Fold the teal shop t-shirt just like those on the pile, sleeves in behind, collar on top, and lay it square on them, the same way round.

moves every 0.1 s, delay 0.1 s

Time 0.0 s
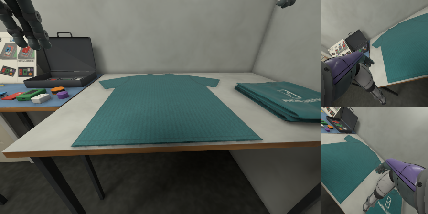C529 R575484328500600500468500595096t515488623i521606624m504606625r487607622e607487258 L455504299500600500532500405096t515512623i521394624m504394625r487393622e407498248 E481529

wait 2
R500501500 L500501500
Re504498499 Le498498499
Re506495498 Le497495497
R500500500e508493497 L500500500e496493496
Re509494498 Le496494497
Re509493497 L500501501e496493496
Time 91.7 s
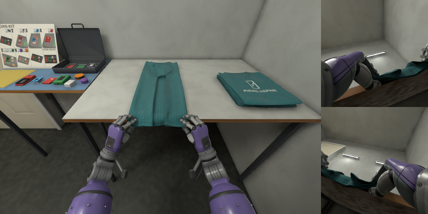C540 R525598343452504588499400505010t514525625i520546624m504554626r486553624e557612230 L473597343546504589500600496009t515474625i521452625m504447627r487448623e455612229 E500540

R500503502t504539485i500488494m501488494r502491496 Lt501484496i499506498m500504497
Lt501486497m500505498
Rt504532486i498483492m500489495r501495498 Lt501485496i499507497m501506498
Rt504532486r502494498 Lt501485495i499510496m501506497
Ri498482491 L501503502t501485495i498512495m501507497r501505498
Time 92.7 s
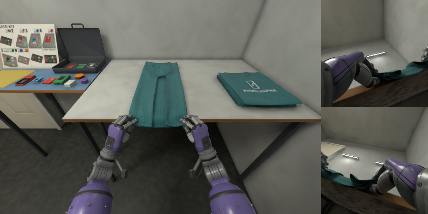C540 R525597343452504588500400504001t515533625i521548625m502550626r488548622e557612230 L473597343546504589500600495001t516466624i525452625m504448626r487450623e455612229 E500540

L500503502t501477491m501510495
Lt502476491i498516493
Rm502487494 Lt503475490i498517492m501510495
R500503502 L500502502i499518492r501505497
Lt503473489m502511495
Rr501495497 Lt503472488i497519491m501511494
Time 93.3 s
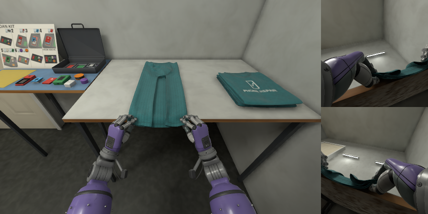C540 R525597343452504588500400504001t515533625i521548625m505550627r488548622e558612230 L473597343546504588500600495000t515465624i522450625m503448626r488450622e454612229 E500540

Lt503471487m501511494
R500503501 L500502501t504470486i498520490
Lt504469486i497520490m502512494
hold
R500502501 L500502501
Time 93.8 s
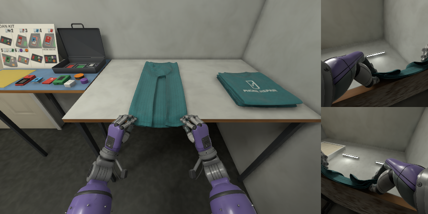C540 R525597343452504588500400505001t515533625i521548625m505550627r488548622e558612229 L473597343546504588500600495000t515464624i521450626m506449626r488451622e454612229 E500540

hold
L500501501m496511494
R500502501r501496498
hold
R500501501 L500501501
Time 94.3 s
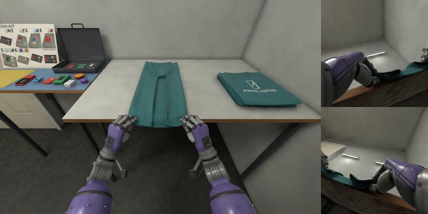C540 R525597343452504588500400505001t516533625i521548625m505549627r488548622e558612229 L473597343546504588500600495000t516464624i522450626m506449627r488451621e454612229 E500540

hold
hold
L500500501
R500501501
hold
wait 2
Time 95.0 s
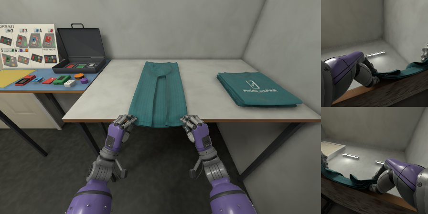C540 R525596343452505588500400505001t516532625i521548625m505549627r488547621e558612229 L473596343546505588500600495000t515464624i522450626m503449626r488452621e454612228 E500540

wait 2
R500500499 L500500500
R499500498 L500499498
R499499496499501501500 L500498495
R500497494 L500497493500500499500
R501495493498500500500r500498499 L500496493499500499500
R501494494498500500500 L499494494498500499500
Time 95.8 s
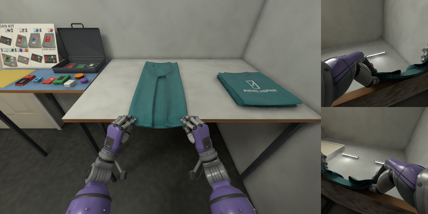C540 R525595341453505588500400506001t516533625i521548625m505549627r489545620e557612227 L473595340546505589500600494000t515464624i522450626m503449626r488454620e455612226 E500540

R500493495498500500500 L499493495497500500500
R500493495498500500500 L499492495
R500492495497500500500 L500492495498500500500
R501491496 L500491496498500500500
R501492498498500500500 L499492497498500500500
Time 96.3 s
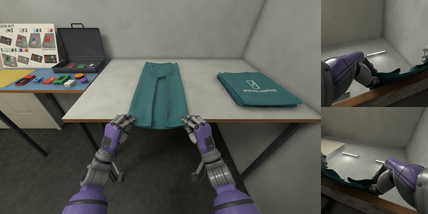C540 R525592338453510588500401511001t516533625i521548625m505549627r488545620e560612223 L473592338546509588501599490000t515464624i522450626m503449626r488455620e453612222 E500540

R501495499 L499495499498500500500
R500497499 L500497500
L500499500
hold
hold
hold
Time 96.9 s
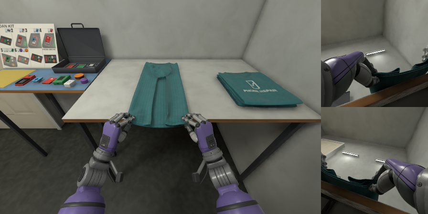C540 R525590338453511588500401512001t516533625i521548625m505549627r488545620e562612222 L473590337546510588501599488000t515464624i522450626m503449626r488455620e451612221 E500540

hold
Le509500500
Le522500502
Le531499504
Le534498506
Le535496507
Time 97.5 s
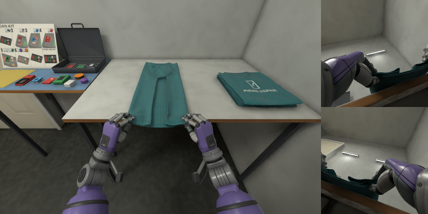C540 R525590338453511588500401512001t516533625i521548625m505549627r488545620e562612222 L473590337546510588501599488000t515464624i522450626m503449626r488455620e458612222 E500540

L500499500e533495508
R500498500499500500500 L500497500499500500500e517497504
R500495499497500500500 L500495499498500500500e501500498
R500492499496500500500 L499493498496500500500
R500490499496500500500 L500491498495500500500
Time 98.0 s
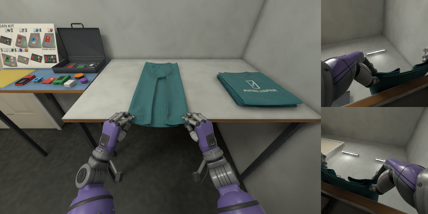C540 R525589337453513587500401515001t515533625i521548625m505549627r488545620e563611222 L473588337546512588501599486000t515464624i522450626m503449626r488455620e470611224 E500540

R500487499495500500500 L500488499494500500500
R501485498493500500500 L500485499493500500500
R501483498492500500500 L499483498492500500500
R500481498492499500500 L500481498492500500500
R500478499491499500500 L500479498491500500500
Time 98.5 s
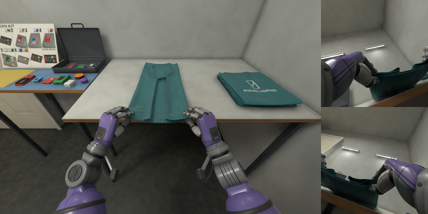C540 R526582337453523585500404526001t515532625i521548625m505549627r488545620e570610222 L473582336546523585501596474000t515464624i522450626m503449626r488455620e463612221 E500540

R501478499490500500500 L500478498491500500500
R501477499490500500500 L500476498491500500500
R500477499490500500500 L500476500490500500500
R500477500490500500500 L499477501490500500500
R501478501490500500500 L499478501490500500500
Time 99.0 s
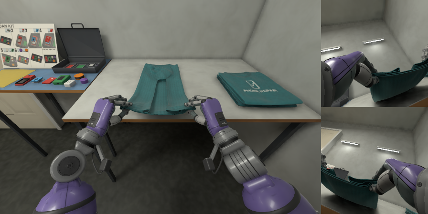C540 R526570336452538579500410543001t515532625i521548625m505549627r488545620e587603230 L473570336547537580500591458000t515464624i522450626m503449626r488455620e456612224 E500540

R500478501491500500500 L499479501490500500500
R500477501490500499500e524476529 L500478501489500500500
R500477502490500499500e522474530 L499478502489499500500
R501477502490500500500 L499477502490499500500
R501477502490500500500 L500477502490500500500
